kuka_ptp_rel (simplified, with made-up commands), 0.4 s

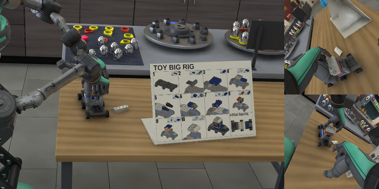R joints 30 48 -33 114 73 -72 -29, 423 -132 143, 0 0 -100, 35 94 0, 51, tips 15 2 124, 15 92 125, 6 44 74, -10 40 66, -22 39 60. L joints 61 37 -80 117 28 -90 88, 440 61 117, -3 -3 -100, -98 -19 4, 49, tips 15 -3 124, 15 -90 125, 6 -44 74, -10 -40 65, -21 -39 58. Torso joints 305. Base. Camera 350 -1650 969, 15 88 -46, 99 -12 8

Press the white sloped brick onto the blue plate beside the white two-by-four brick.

R: PTP_REL {A1 3.42, A2 -4.71, A3 -2.67, A4 -1.63, A5 -5.90, A6 -0.61, A7 7.21}
R: GRIP(51.1)
L: PTP_REL {A1 1.43, A2 1.01, A3 2.12, A4 1.03, A5 2.55, A6 -1.20, A7 -1.65}
L: GRIP(48.9)
